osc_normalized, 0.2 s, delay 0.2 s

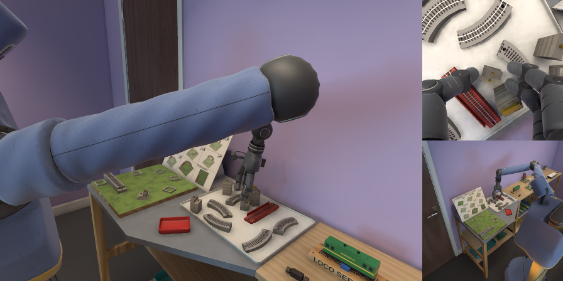R 795 -229 83, -12 17 -98, 66 75 5, 43, tips 0 -34 177, 15 32 178, -15 32 179. Camera 98 -824 566, 63 72 -29, 76 -66 2

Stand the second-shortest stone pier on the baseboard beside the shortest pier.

[0.005, 0.008, -0.102, 0.000, 0.000, 0.000, 0.43, 0.000, 0.000, 0.000, 0.000, 0.000, 0.000, 0.000, 0.000, 0.000]
